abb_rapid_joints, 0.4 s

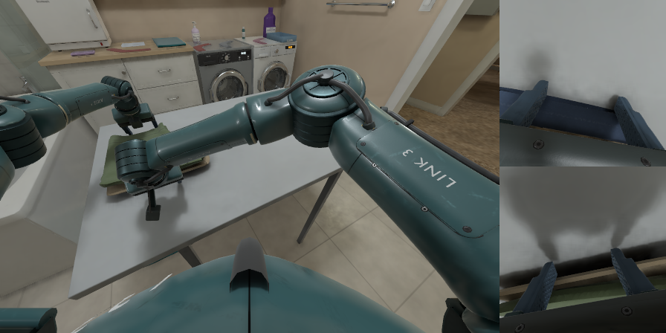R joints 101 -21 -107 79 -108 62 -99, 412 244 824, 46 27 -85, -48 88 2, 70. L joints 94 33 -110 38 -88 61 35, 693 429 820, 36 20 -91, 46 -89 -1, 85. Torso joints 265. Base. Head 0 45. Camera 111 0 1196, 71 0 -71, 0 -100 0
T_ROB_R: MoveAbsJ [101.4,-21.2,-107.1,79.0,-108.1,61.7,-98.7], vmax, fine, tool0;
T_ROB_R: g_MoveTo 69.6;
T_ROB_L: MoveAbsJ [93.6,33.2,-110.4,37.7,-87.6,60.9,34.6], vmax, fine, tool0;
T_ROB_L: g_MoveTo 85.0;
Set_torso [265.4];
Set_base [0.0,0.0,0.0];
Set_head [-0.1,44.9];

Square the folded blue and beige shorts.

T_ROB_L: MoveAbsJ [94.4,34.7,-111.0,41.5,-88.5,60.9,36.9], vmax, fine, tool0;
Set_head [0.0,44.9];
